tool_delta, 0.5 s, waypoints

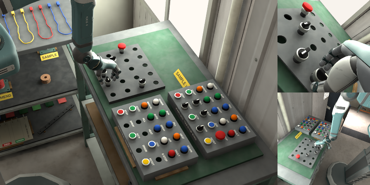R -110 1212 1239, 0 100 0, 83 0 55, 40, tips 15 19 124, 21 74 126, 4 75 126. Camera 1276, 2 72 69, 100 -2 0

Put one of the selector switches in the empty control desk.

R499501499500500500479t500509500i500488500m500488500
